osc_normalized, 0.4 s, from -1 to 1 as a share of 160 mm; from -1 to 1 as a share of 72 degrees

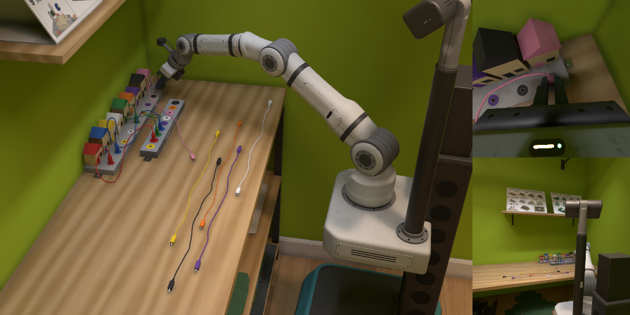R 851 -294 41, 58 -11 -81, -18 -98 0, 10. Base. Camera 44 1519 1080, 23 -79 -57, -96 -27 -1

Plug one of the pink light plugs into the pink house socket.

[0.003, 0.000, 0.027, 0.000, 0.000, 0.000, 1.00, 0.000, 0.000, 0.000]
